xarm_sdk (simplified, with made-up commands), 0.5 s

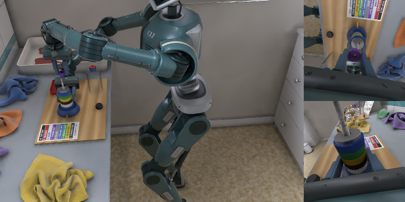R 521 25 79, 0 97 -24, 100 0 0, 56. L 509 30 230, -1 0 -100, 99 -12 -1, 31. Base. Camera 212 1245 1003, -6 -78 -62, -100 9 -2
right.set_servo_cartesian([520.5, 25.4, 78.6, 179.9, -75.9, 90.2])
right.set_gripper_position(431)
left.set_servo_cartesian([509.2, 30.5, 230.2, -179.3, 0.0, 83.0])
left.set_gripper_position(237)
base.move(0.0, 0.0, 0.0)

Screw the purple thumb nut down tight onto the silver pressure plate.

right.set_servo_cartesian([520.5, 25.4, 78.7, 180.3, -75.7, 89.9])
right.set_gripper_position(369)
left.set_servo_cartesian([520.4, 25.5, 228.6, -179.7, -0.1, 83.2])
left.set_gripper_position(176)
